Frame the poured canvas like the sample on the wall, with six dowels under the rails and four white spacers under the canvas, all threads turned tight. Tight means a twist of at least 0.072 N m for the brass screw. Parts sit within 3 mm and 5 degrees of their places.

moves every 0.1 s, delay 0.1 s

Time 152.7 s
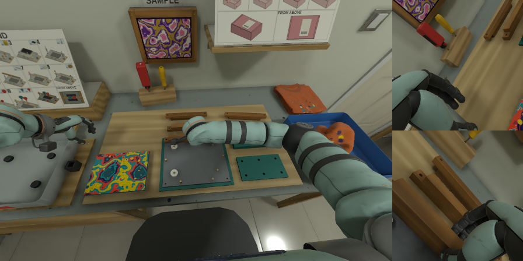C554 R498634338501600500493500600019t513523604i518554605m504554605e574586305 L412606321500600501475501403037t513486605i518436606m504435605e368532242

Rt500498500i500501500m500502500 L542510516500495500500i500498500e508517545
Rt500498500i500502500m500503500 L547511518500495500500
Rt500498500i500503500m500503500 L548511518500495500500
Rt500497500i500505500m500504500 L548511517500495500500
R501497499t500498500 L547511517501494500500
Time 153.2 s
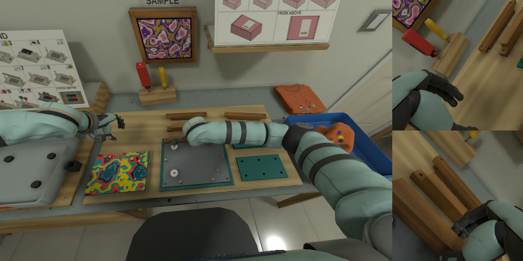C554 R497634338501600500493500600026t513520605i518557606m504558605e573586304 L436613331500600500484500401041t513488605i518434606m504434605e375544267

R501493499 L547511518501494500500
R501488499 L547511518500495500500
R501485499 L548511517500495500500e539518541
R504485499 L548511517501495500500e541516537
R517485497500498500500 L547512518501495500500e543517532
